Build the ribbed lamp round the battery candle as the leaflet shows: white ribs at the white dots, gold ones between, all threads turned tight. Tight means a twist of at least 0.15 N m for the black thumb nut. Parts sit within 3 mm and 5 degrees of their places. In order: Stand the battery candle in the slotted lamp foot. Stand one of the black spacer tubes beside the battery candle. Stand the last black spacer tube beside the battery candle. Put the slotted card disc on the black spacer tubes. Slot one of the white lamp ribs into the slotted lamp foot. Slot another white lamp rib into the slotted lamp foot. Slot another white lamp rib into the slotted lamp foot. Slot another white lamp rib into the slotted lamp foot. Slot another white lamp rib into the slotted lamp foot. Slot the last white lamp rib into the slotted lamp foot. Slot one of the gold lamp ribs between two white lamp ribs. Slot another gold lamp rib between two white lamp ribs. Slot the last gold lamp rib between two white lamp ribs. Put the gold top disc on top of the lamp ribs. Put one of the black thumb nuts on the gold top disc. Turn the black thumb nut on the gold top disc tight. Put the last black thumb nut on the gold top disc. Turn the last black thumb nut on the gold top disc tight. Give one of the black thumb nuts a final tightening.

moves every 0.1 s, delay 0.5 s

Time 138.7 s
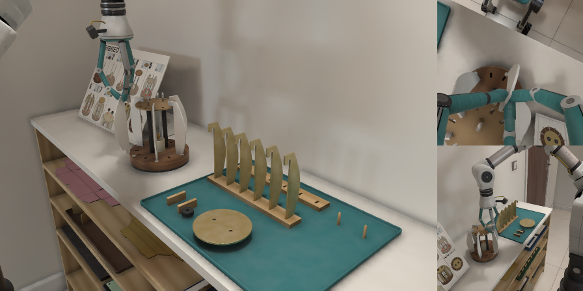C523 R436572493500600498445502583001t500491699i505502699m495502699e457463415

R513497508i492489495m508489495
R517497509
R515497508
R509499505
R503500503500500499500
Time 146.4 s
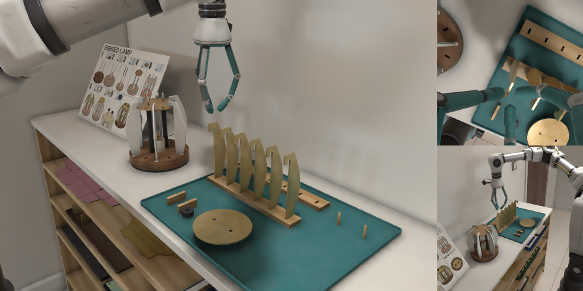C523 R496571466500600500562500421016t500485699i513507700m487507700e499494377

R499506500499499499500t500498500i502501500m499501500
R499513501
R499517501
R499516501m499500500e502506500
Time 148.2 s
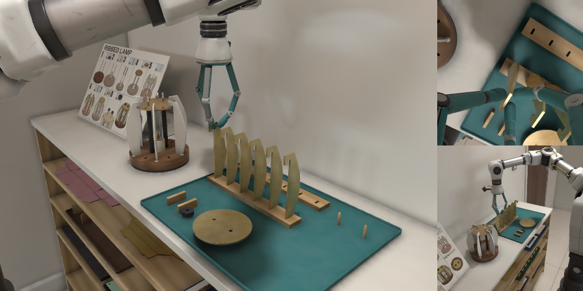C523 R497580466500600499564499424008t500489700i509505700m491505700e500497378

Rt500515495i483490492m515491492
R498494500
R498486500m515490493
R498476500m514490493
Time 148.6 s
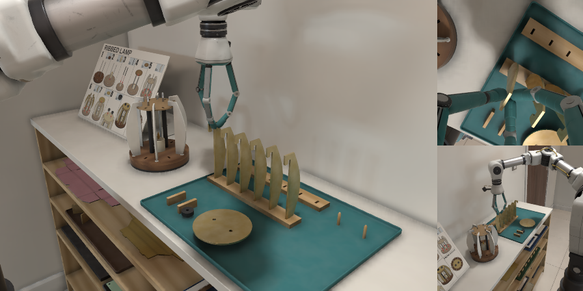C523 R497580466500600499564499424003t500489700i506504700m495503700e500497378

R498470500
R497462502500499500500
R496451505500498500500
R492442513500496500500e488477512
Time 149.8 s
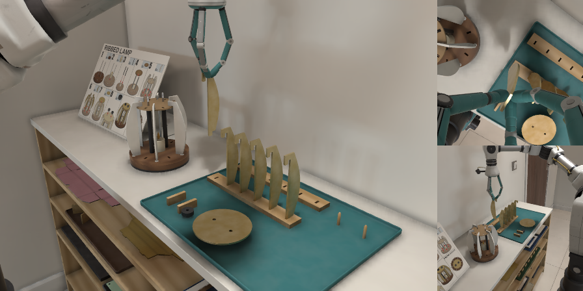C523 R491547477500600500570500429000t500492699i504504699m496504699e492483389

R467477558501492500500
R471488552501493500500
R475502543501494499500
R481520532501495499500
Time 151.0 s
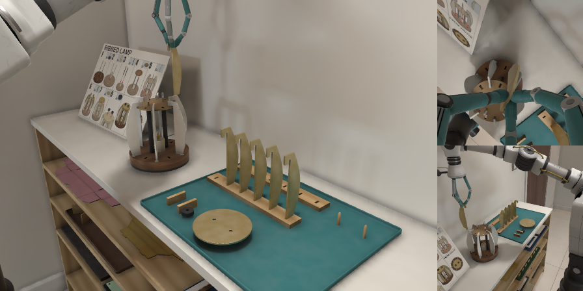C523 R467546522500600500586500449000t500492699i504504699m496504699e462492434

R497514498500499500500
hold
hold
hold
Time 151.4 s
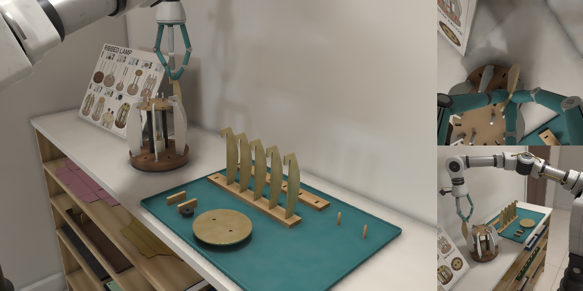C523 R467568522500600501589501454000t500492699i504504699m496504699e469498432

R494500493
R490500488
R488499485
R489499487
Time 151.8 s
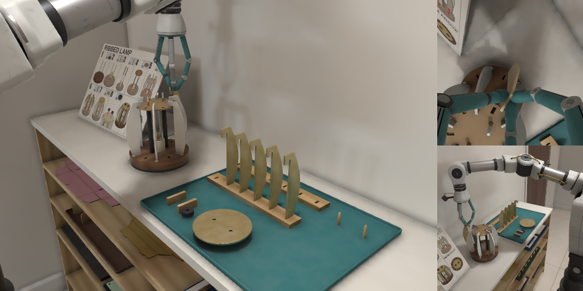C523 R466571522500600501589501454000t500492699i504504699m496504699e471500431

R493500492499500501500
R496501496
R498503499
R498505500
R498505500
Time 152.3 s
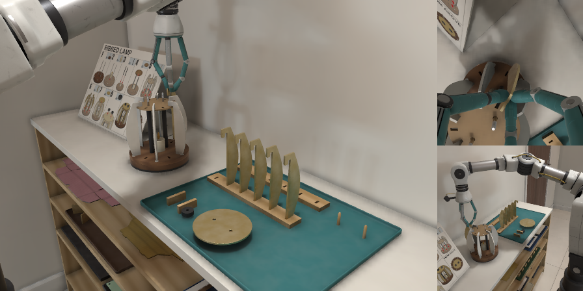C523 R464571518500600501589501454000t500492699i504504699m496504699e474498428

R498504500
hold
hold
hold
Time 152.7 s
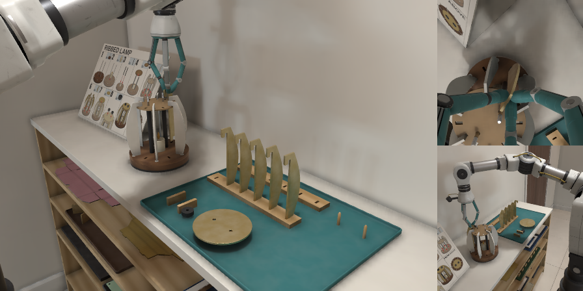C523 R463573517499600500589501454000t500492699i504504699m496504699e474498427

hold
R498500500
R498501501
R498502501
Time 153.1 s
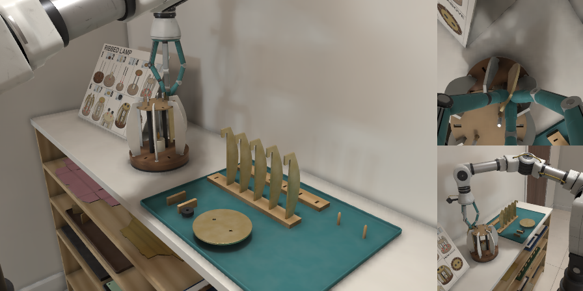C523 R463574517499600500589501454000t500492699i504504699m496504699e474499427

hold
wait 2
R498500499
hold
hold
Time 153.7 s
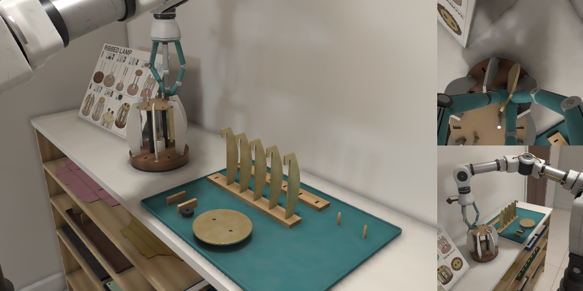C523 R463575517499600500589501454000t500492699i504504699m496504699e474499428

hold
hold
R499501501
R499502501
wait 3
Rt499510497i489493495m509493496
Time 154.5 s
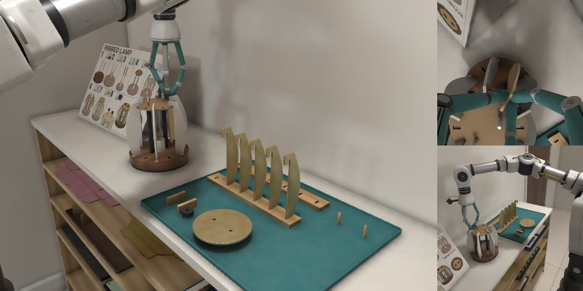C523 R463575517499600500589501454000t500492699i504504699m496504699e475500428

Rt500503499i496498499m503498499
Rt500499500i501500500m499500500
Rt500499500i501500500m499501500
Rt500498500i502500500m499501500
Rt500498500i502501500m498501500
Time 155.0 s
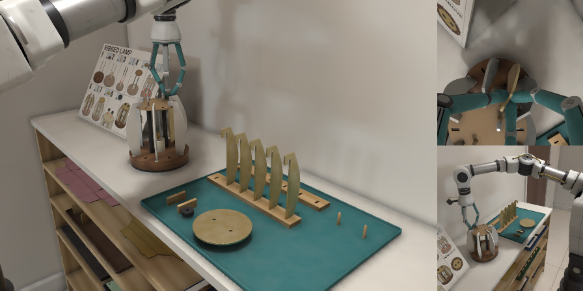C523 R463576517499600500589501454000t500492699i504504699m496504699e475500428

Rt500495500i506503500m494503500
Rm494502500
Rt500498500
Ri502500500
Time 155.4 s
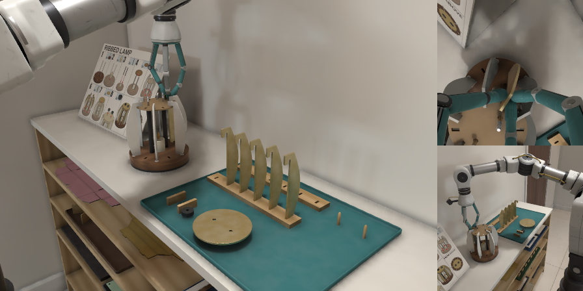C523 R463576517499600500589501454004t500490700i506505700m494505700e475500428

R498498500m499500500
R498490500
R499481499
R503479494500501499500
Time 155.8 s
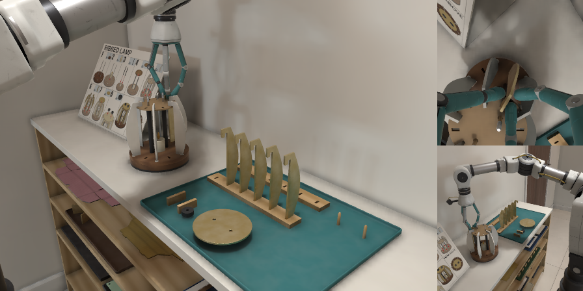C523 R463576517499600500589501454016t500485700i511508700m488507700e475500428

R509482486500502499500
R518487472500504500500
R527490459500507500500
R535491447500509500500
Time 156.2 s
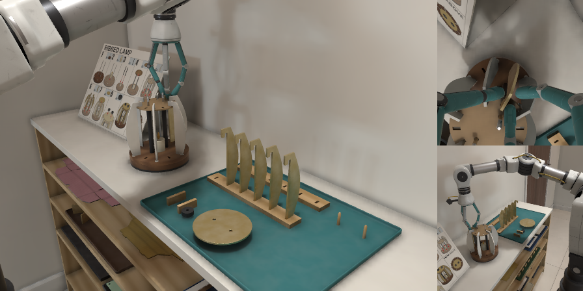C523 R463573517499600500589501454017t500485700i513507700m487507700e474499428

R539492440500511500500e534488443
R541493437500512500500e532490439
R542494437499513500500e528493438
R542495437499513500500e524496439
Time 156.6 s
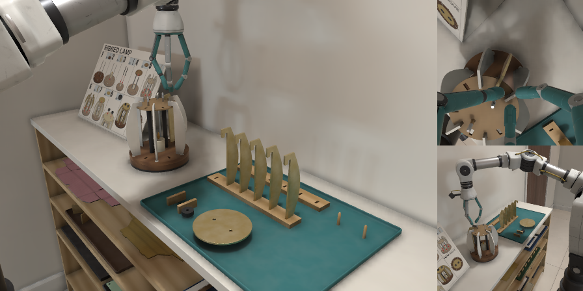C523 R468568509499600501587501451017t500485700i513507700m487507700e480495419

R541495438499513500500e520497439
R540497438499512500500
R538501441499511500500
R532508451499509500500
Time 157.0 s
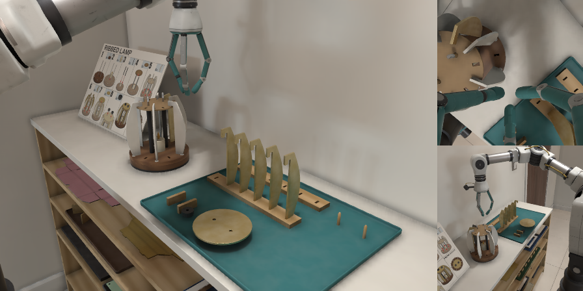C523 R483566488500600501579501439017t500485700i513507700m487507700e492491398

R523515464499507500500
R513520479
R505521491499503499500
R501515498
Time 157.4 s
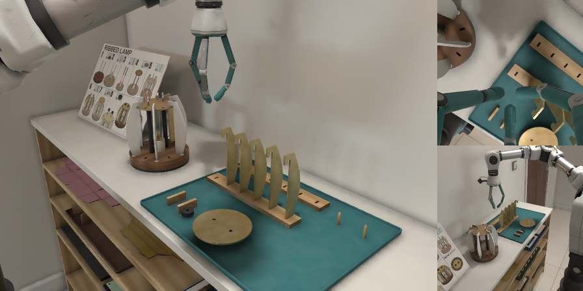C523 R497565467500600501570501428017t500485700i513507700m487507700e498490377

R499507500
hold
hold
hold
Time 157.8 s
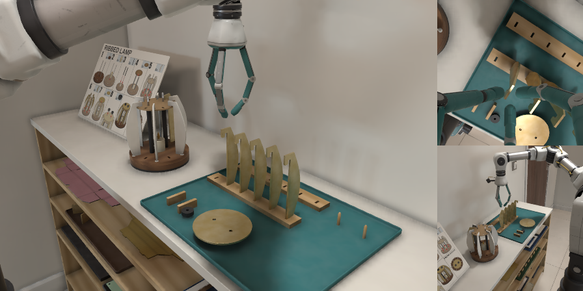C523 R504571457500600501565501424017t500485700i513507700m487507700e501494368

R498506500t500499500i502501500m499501500
R498513500500499501500
R499517500
R499515500t500499500e502507502
R499510500e501504502
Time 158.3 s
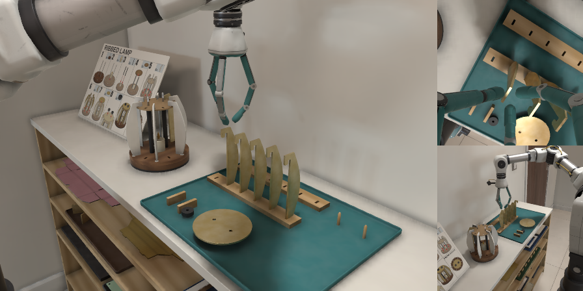C523 R504574457501600500564500423017t500485700i513507700m487507700e501495368

hold
hold
hold
Rt500503500i497498500m503498500
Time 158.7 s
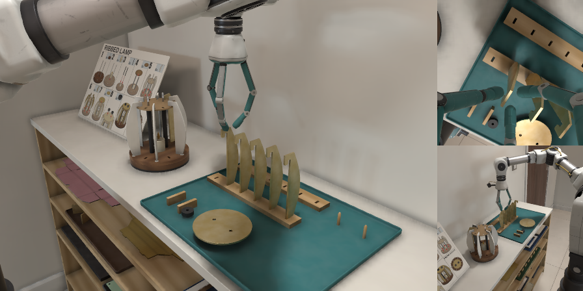C523 R504579457499600500565501424020t500484700i514508700m486508700e502497368

Rt500505500i495497500m505497500
Rt500505500
Rt500505500i495497500m505497500
Rt500505500i495497500m505497500
Rt500505500i495497500m505497500
Rt500500499i495497500m501499500
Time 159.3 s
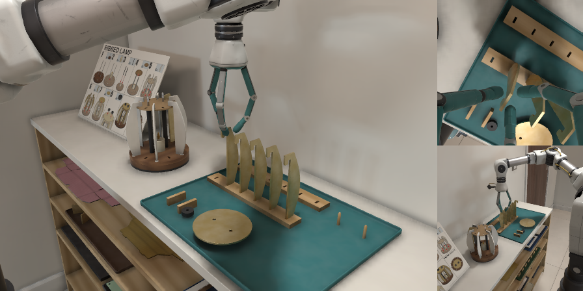C523 R504580457499600500565500424017t500485700i513508700m488507700e502497368

Rt500504498i496497498m504497498
Rt500509496i492494495m509493495
Rt500514495i488492493m515491493
R498497500t500515495i486490493m515490493
